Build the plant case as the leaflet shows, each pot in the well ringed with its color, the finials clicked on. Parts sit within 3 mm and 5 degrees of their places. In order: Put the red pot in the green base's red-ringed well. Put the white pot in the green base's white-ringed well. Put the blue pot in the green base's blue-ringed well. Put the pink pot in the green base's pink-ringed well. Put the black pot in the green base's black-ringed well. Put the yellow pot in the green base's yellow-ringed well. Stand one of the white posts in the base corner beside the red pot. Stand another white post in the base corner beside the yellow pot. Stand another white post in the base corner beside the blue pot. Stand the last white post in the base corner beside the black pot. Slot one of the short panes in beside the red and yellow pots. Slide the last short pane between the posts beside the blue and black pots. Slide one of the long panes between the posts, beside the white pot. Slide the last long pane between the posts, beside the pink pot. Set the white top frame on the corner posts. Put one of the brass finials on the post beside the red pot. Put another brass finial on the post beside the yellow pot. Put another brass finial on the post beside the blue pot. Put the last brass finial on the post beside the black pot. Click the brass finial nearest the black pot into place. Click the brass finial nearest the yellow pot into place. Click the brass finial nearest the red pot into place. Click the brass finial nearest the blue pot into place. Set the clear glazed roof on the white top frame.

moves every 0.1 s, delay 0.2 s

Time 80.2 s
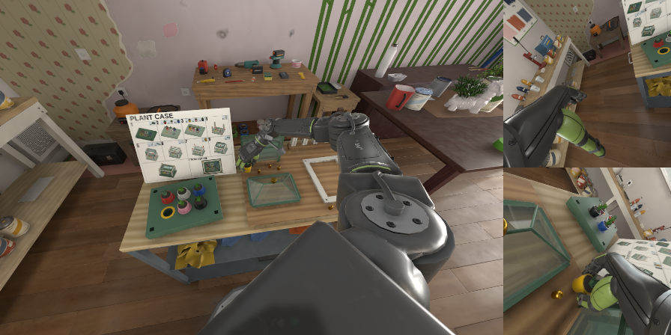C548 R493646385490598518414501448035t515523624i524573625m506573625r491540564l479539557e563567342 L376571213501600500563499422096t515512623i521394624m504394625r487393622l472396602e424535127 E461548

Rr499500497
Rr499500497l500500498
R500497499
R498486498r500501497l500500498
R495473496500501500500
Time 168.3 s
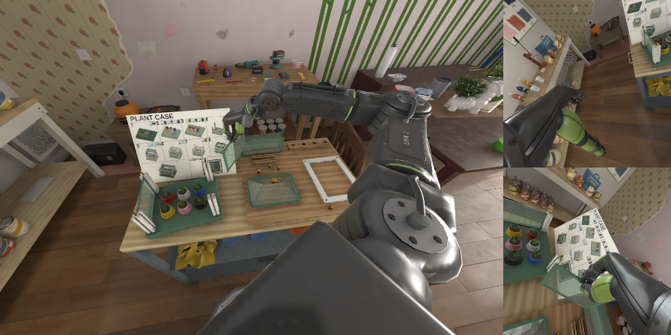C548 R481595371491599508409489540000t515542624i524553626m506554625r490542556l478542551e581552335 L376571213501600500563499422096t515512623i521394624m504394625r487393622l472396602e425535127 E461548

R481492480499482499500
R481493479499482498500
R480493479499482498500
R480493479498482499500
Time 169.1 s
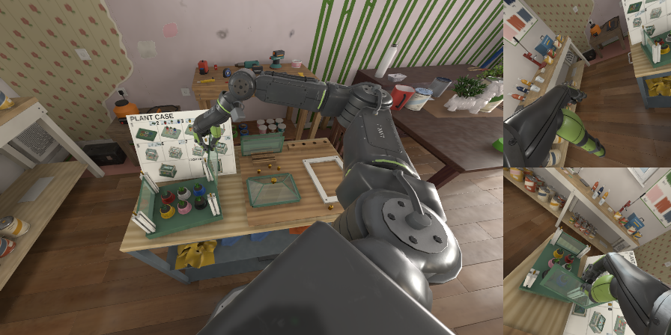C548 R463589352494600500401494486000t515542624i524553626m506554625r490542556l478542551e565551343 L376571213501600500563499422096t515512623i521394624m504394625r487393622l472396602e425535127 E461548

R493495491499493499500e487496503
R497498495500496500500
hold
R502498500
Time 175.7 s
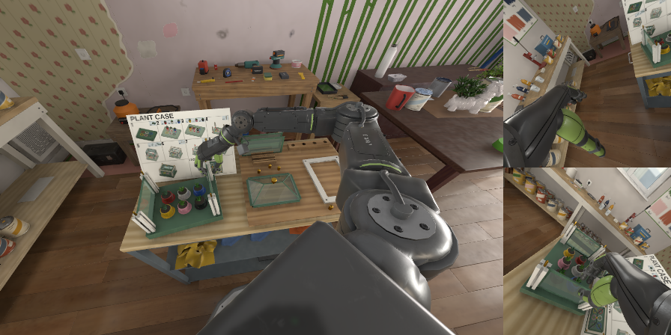C548 R462613350485599496403484481016t515531625i524562625m506562626r490541564l479539559e564561343 L376571213501600500563499422096t515512623i521394624m504394625r487393622l472396602e425535127 E461548

R520495524500518500500
R520497524500518500500
R520499524501518500500
R520499524501518500500
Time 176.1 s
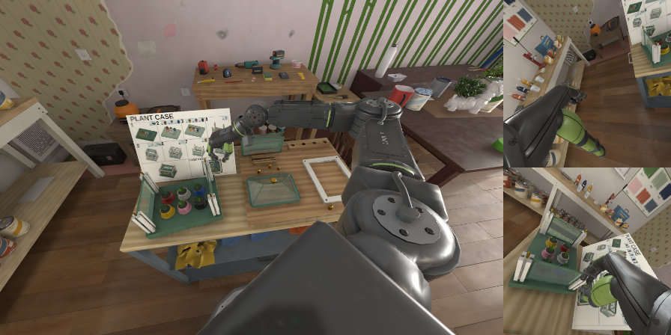C548 R470609361484599500402484508013t515533624i524561625m506561625r490541566l479539560e572557339 L376571213501600500563499422096t515512623i521394624m504394625r487393622l472396602e425535127 E461548

R521501524500518500500
R521502524500518500500
R520503524501518500500
R519503524501519500500
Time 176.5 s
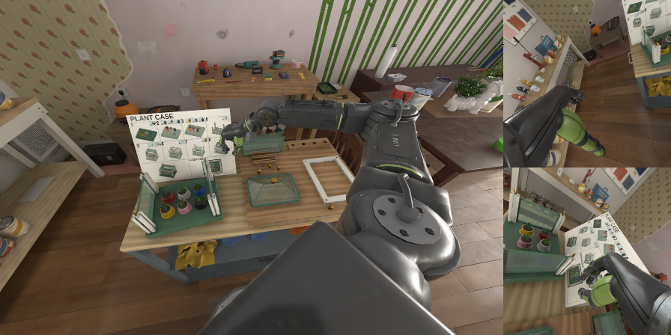C548 R479609372485599505408484535013t515533624i524561625m506561625r490541566l479539560e579556336 L376571213501600500563499422096t515512623i521394624m504394625r487393622l472396602e425535127 E461548

R520503524500519500500
R520504524500518500500
R520505524500518500500
R520504524500518500500
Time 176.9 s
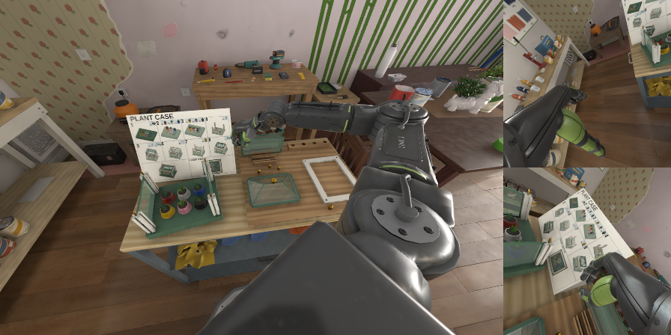C548 R488611383486599510421483559013t515533624i524561625m506561625r490541566l479539560e582556334 L376571213501600500563499422096t515512623i521394624m504394625r487393622l472396602e425535127 E461548

R520505525501518500500
R519506524501518499500
R519506524500518499500
R519506524500519500500
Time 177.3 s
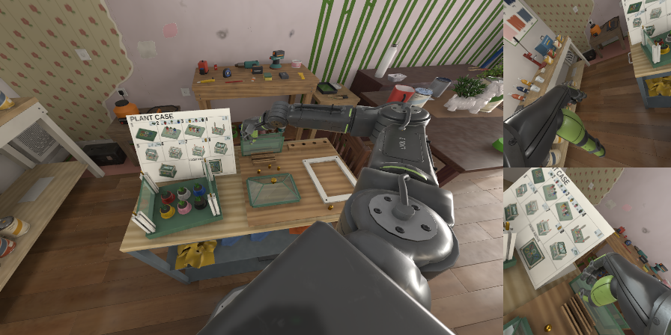C548 R497613394490599513440483578013t515533624i524561625m506561625r490541566l479539560e583557333 L376571213501600500563499422096t515512623i521394624m504394625r487393622l472396602e424535127 E461548

R520506524501519500500e494501504
R519507524501518500500e494499504
R518507523500517500500
R517507521500515499500
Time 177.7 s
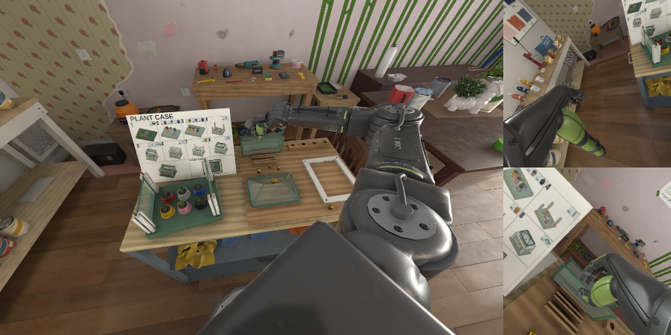C548 R505616405494599516464483592013t515533624i524561625m506561625r490541566l479539560e582558334 L376571213501600500563499422096t515512623i521394624m504394625r487393622l472396602e424535127 E461548

R512505515501511499500
R508503510501508500500
R504501504
R501499501500501500500
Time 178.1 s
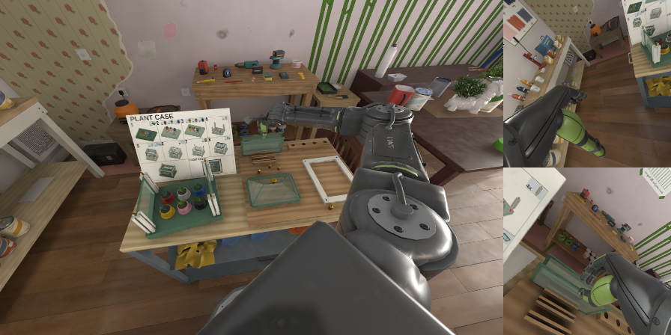C548 R512619413497599517483483597013t515533624i524561625m506561625r490541566l479539560e578559336 L376571213501600500563499422096t515512623i521394624m504394625r487393622l472396602e425535127 E461548

hold
hold
R500499499
hold
R500499499
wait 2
R499509499
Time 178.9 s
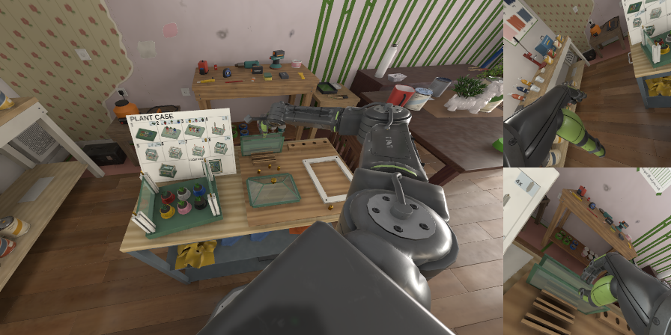C548 R512620414498599517485483597013t515533624i524561625m506561625r490541566l479539560e578559336 L376571213501600500563499422096t515512623i521394624m504394625r487393622l472396602e424535127 E461548

R499519498
R499521499
R500516500
R500508499
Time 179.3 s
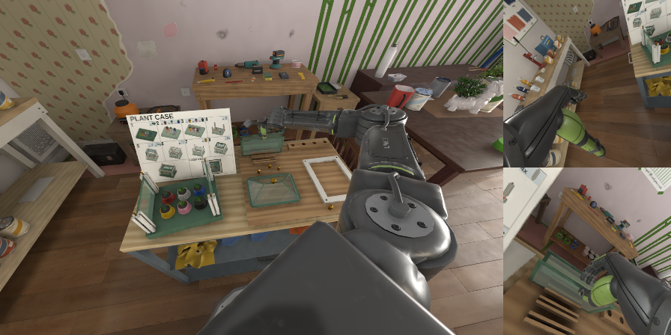C548 R512625413498599517485483597013t515533624i524561625m506561625r490541566l479539560e577560337 L376571213501600500563499422096t515512623i521394624m504394625r487393622l472396602e424535127 E461548

hold
R500499499
Rt500505500i500496500m500495500
hold
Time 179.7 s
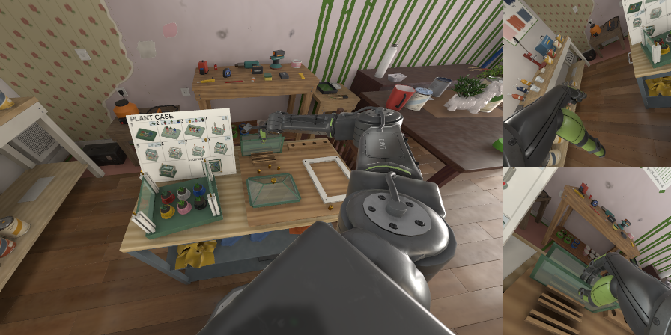C548 R512628413498598517485483597013t515533624i524561625m506561625r490541566l479539560e576562337 L376571213501600500563499422096t515512623i521394624m504394625r487393622l472396602e424535127 E461548

Rt500505500i500496500m500494500
Rt500505500i500495500m500494500
Rt500505500m500494500
Rt499500500i500495500m500499499
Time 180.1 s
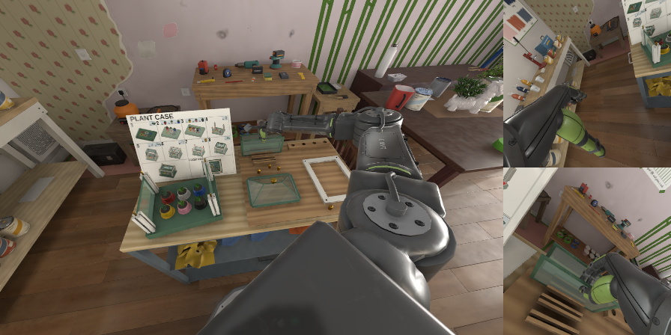C548 R512628413498598517485483597004t515538625i524557625m506556626r490541566l479539560e576562337 L376571213501600500563499422096t515512623i521394624m504394625r487393622l472396602e424535127 E461548

Rt501512496i499495498m500494497
Rt504534483i496485493m499484490r500500498l500500498
Rt508550465i494477486m498475483r500500497l501500497
Rt510553458i493473484m498472480
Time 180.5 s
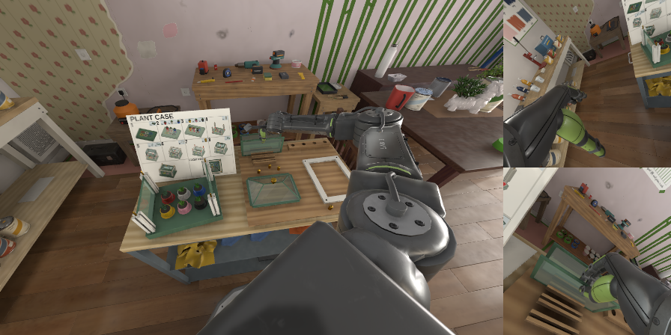C548 R512628413498599517485483597000t515539625i524553625m506554626r490541566l479539560e576562337 L376571213501600500563499422096t515512623i521394624m504394625r487393622l472396602e424535127 E461548

Rt510552459m499472480r500500497l501501497
Rt510551460i494473484r500500497
Rl500500498
Rr500500497l500500498
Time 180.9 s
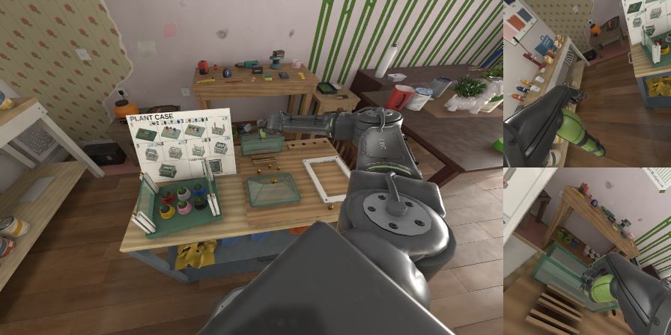C548 R512628413498599517485483597000t515542624i523554625m506553625r490541562l479540556e576562337 L376571213501600500563499422096t515512623i521394624m504394625r487393622l472396602e424535127 E461548

hold
R500497500r500501497l500501498
R500487500
R500476499
R501469494r499501498l500501498
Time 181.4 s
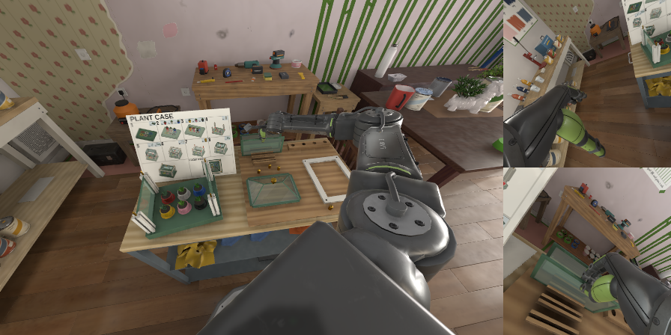C548 R512628413498599517485483597000t515542624i523553625m506553625r490541558l479540553e576562337 L376571213501600500563499422096t515512623i521394624m504394625r487393622l472396602e424535127 E461548

R501466488
R500465476499500499500
R499465464499499499500
R496467457499498500500
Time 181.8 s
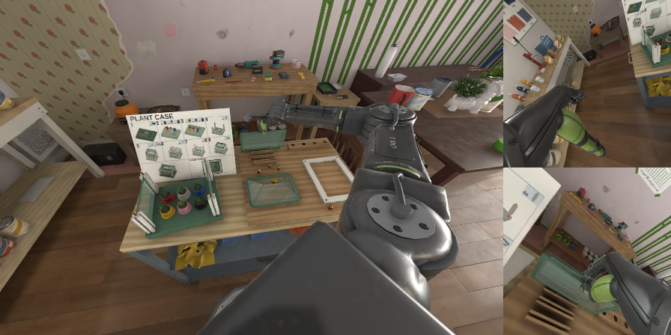C548 R512615410498599517485483597000t515542624i523554625m506553625r490542556l478542551e579559335 L376571213501600500563499422096t515512623i521394624m504394625r487393622l472396602e424535127 E461548

R493470454498498500500
R487473454
R482475455498498499500
R475477459498498499500e490493509
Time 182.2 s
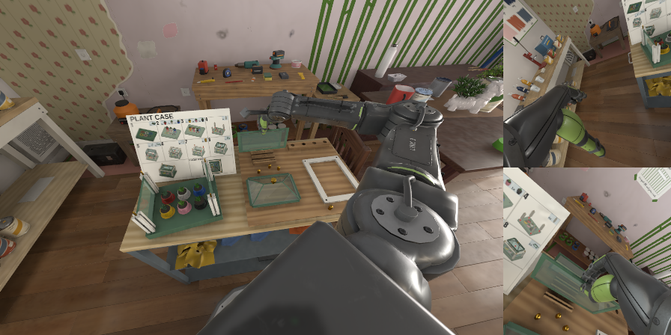C548 R510601391498599516483484597000t515542624i523554625m506553625r490542556l478542551e586555331 L376571213501600500563499422096t515512623i521394624m504394625r487393622l472396602e424535127 E461548

R468478463498498500500e479492515
R460480469497498500500e468493521 Le502498500
R456482475498498499500e459493523
R452483482498498499500
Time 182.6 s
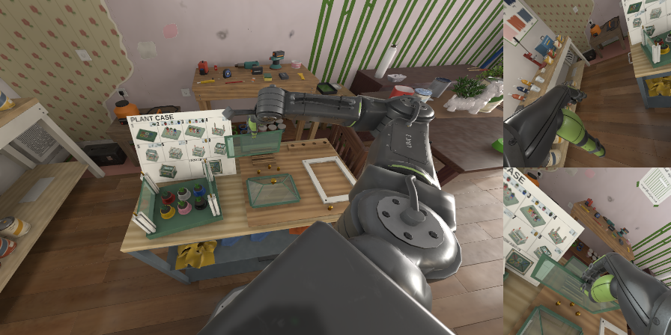C548 R498592374498599513480486597000t515542624i523554625m506553625r490542556l478542551e582553334 L376572213501600500563500422096t515512623i521394624m504394625r487393622l472396602e424535127 E461548

R450484488
R448487492498498500500
R448489495498498500500
R448491497499498500500
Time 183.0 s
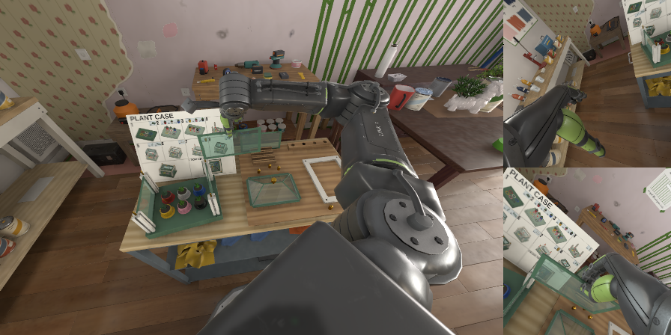C548 R477584367499599511478489597000t515542624i523554625m506553625r490542556l478542551e563549343 L376571213501600500563499422096t515512623i521394624m504394625r487393622l472396602e425534127 E461548

R448493498499498500500e447491503
R447496497499498500500
R448500495499498500500
R452504493499498500500
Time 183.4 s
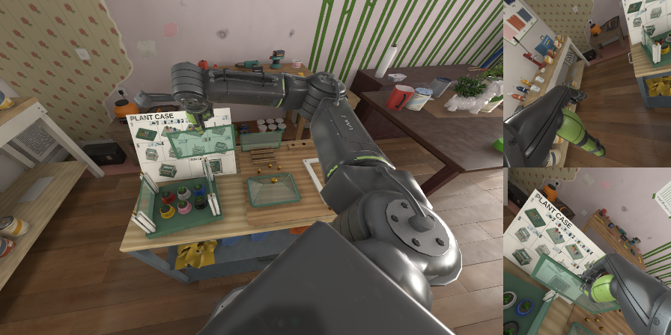C548 R453581365499600508475492596000t515542624i523554625m506553625r490542556l478542551e539546347 L376571213501600500563499422096t515512623i521394624m504394625r487393622l472396602e425534127 E461548

R457507491499498501500
R465508490
R474508490500499501500e473501492
R483507492500499500500
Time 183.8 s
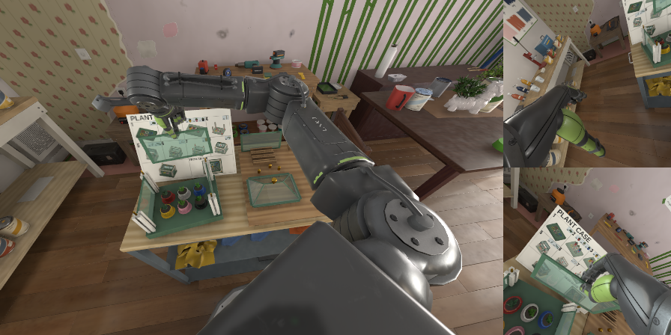C548 R433584361499600506472494596000t515542624i523554625m506553625r490542556l478542551e519546344 L376571213501600500563499422096t515512623i521394624m504394625r487393622l472396602e426534127 E461548

R490505494
R497502497
Rt509550461i493472483r500501499
hold
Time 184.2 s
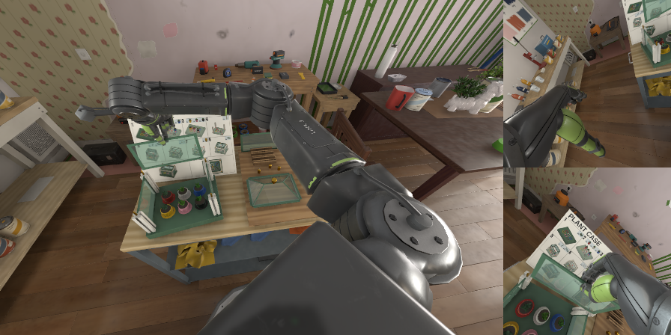C548 R425587358500600505471495596000t515542624i523554625m506553625r490542556l478542551e510547341 L376572213501600500563499422096t515512623i521394624m504394625r487393622l472396602e426534127 E461548

hold
hold
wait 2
R503499500
hold
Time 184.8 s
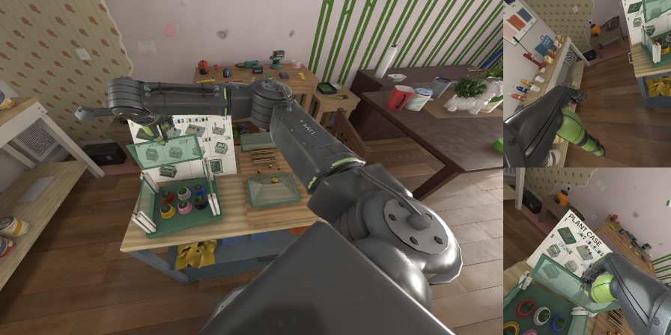C548 R425587358499600506471494596000t515541624i524553625m506553625r490543556l478542551e510548341 L376572213501600500563499422096t515512623i521394624m504394625r487393622l472396602e426534127 E461548

hold
R501498500
hold
hold
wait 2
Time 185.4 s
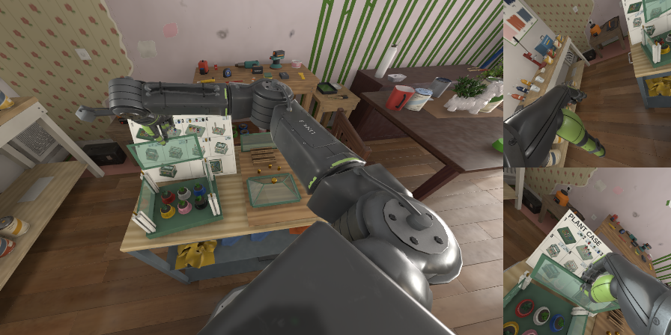C548 R425587358499600506471495596000t515541624i524553625m506553625r490543556l478542551e510548341 L376572213501600500563499422096t515512623i521394624m504394625r487393622l472396602e426534127 E461548

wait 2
R501498499502500500500
R499497498505499499500
R498496497506499499500
R498497497506499499500
R500500497504499500500
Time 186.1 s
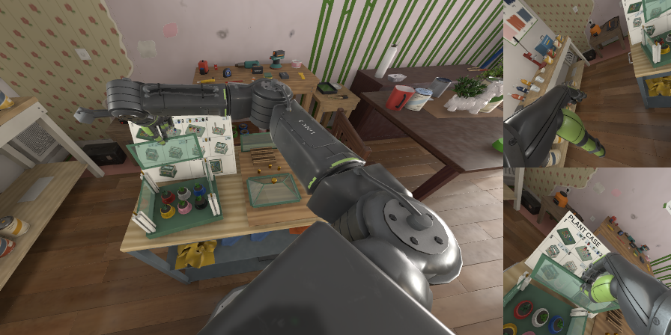C548 R425587358500600509471491595000t515541624i524553625m506553625r490543556l478542551e509547341 L376571213501600500563499422096t515512623i521394624m504394625r487393622l472396602e426534127 E461548

R501504498502499500500
R502511500
R501516500
R501514500
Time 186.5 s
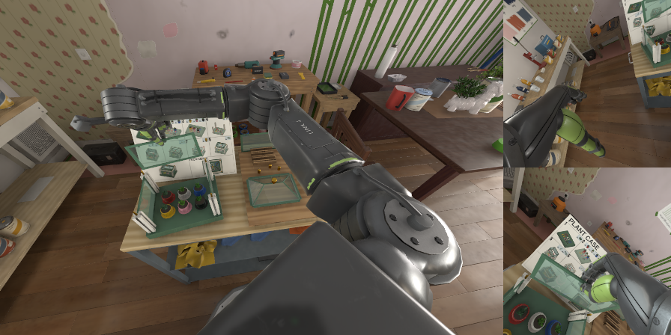C548 R424587357501599515469486594000t515541624i524553625m506553625r490543556l478542551e508547341 L376572213501600500563499422096t515512623i521394624m504394625r487393622l472396602e426534127 E461548

R501509499
R500506499
R499504499
R501505500500500501500
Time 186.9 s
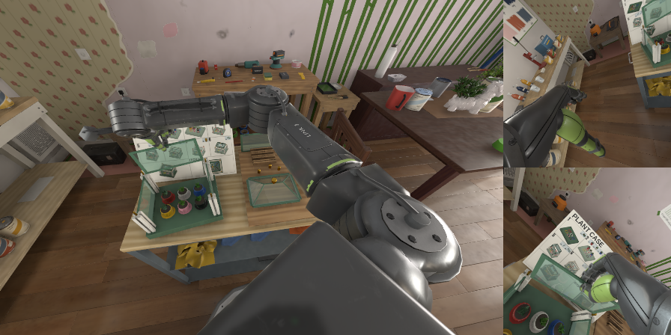C548 R424593357501599515469486594000t515541624i524553625m506553625r490543556l478542551e508551341 L376572213501600500563499422096t515512623i521394624m504394625r487393622l472396602e426534127 E461548

R504506500500500502500
R507505501499500504500
R507504501498500505500
R506501501e506499503
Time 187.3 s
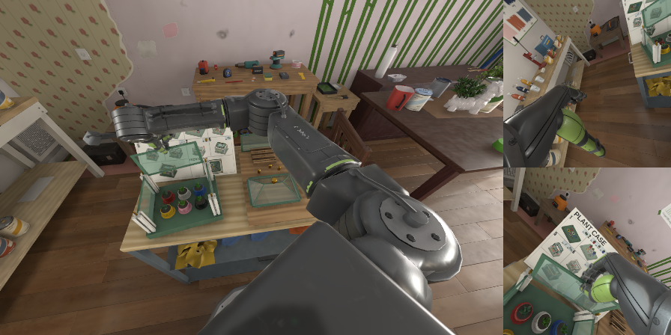C548 R424596357500599515469485594000t515541624i524553625m506553625r490543556l478542551e508553341 L376572213501600500563499422096t515512623i521394624m504394625r487393622l472396602e426534127 E461548

hold
R501498500
hold
hold
